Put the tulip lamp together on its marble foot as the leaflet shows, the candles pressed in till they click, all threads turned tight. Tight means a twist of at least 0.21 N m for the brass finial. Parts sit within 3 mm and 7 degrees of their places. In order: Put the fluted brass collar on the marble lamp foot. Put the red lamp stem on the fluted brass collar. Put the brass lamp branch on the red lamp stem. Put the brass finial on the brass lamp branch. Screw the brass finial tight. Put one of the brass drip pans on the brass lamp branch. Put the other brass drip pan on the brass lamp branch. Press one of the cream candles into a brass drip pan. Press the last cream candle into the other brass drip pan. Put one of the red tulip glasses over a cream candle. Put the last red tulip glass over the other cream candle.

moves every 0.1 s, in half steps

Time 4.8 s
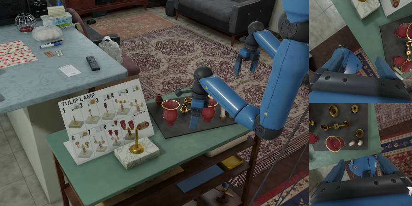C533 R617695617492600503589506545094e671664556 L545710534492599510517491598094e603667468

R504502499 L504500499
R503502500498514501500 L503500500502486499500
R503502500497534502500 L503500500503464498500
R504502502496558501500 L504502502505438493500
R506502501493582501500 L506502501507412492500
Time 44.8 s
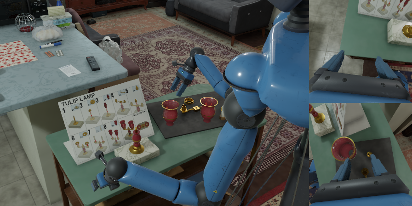C533 R532728623455587480462501592059e599701571 L455744475472582551586498550094e549716438

R577558552505500491500
R580566540505500491500
R580570529505500491500
R576570522504500494500
R563558517504500494500
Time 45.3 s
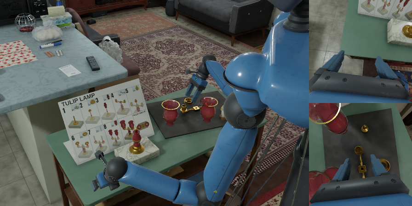C533 R554745632461590483462500592059e607703571 L455744475472582551586498550094e549716438

R546546514
R527528512501502497500
R510516507
hold
hold
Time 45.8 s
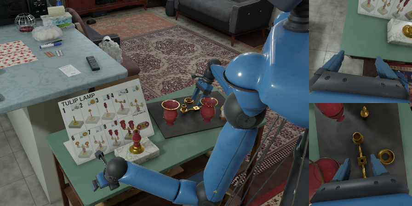C533 R561751634462591484462500593059e610704570 L455744475472582550586498550094e549716438

R500504504
hold
hold
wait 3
R497508503
hold
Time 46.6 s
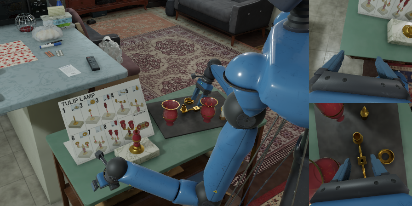C533 R561751634462591485462500593059e610704570 L455744475472582550586498550094e549716438

hold
hold
R501518506500498500491
R502532508
R501540506
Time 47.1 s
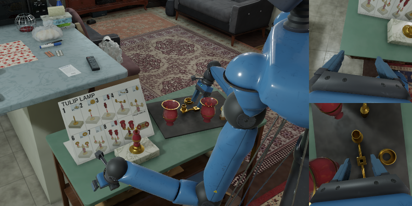C533 R562755634462591484461500592057e610704570 L455744475472582551586498550094e549716438

R499544507
R501540506
R500530504
R500520504
R498512505
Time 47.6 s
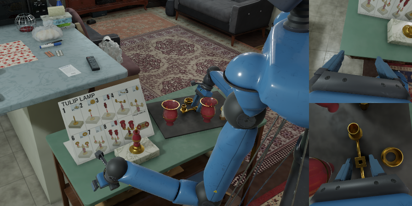C533 R562762634463591484462500592050e610704571 L455744475472582550586498550094e549716438

R498508505
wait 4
R499506503500500500460
R499506503500500500460
R500506504500500500460
R498506505500500500460
